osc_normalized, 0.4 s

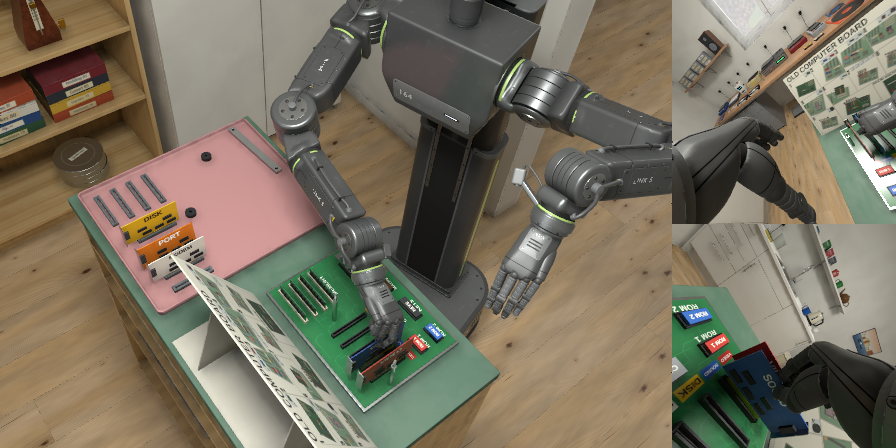R 575 204 89, 39 14 -91, 19 96 22, 0, tips 13 35 103, 20 43 105, 5 43 105, -9 36 47, -19 35 43. L 500 364 340, 0 0 -100, -100 0 0, 81, tips 13 10 103, 18 -89 104, 3 -90 105, -11 -90 102, -24 -88 86. Base. Camera 1150 473 1202, -52 -35 -78, -61 79 4

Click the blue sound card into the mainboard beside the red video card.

[0.005, -0.001, -0.024, -0.006, 0.002, -0.003, 1.00, 0.000, 0.000, 0.000, 0.000, 0.000, 0.000, 0.000, 0.000, 0.000, 0.000, 0.000, 0.000, 0.000, 0.000, 0.000, 0.000, 0.000, 0.000, 0.000, 0.000, 0.000, -1.00, 0.000, 0.000, 0.000, 0.000, 0.000, 0.000, 0.000, 0.000, 0.000, 0.000, 0.000, 0.000, 0.000, 0.000, 0.000, 0.000, 0.000, 0.000]
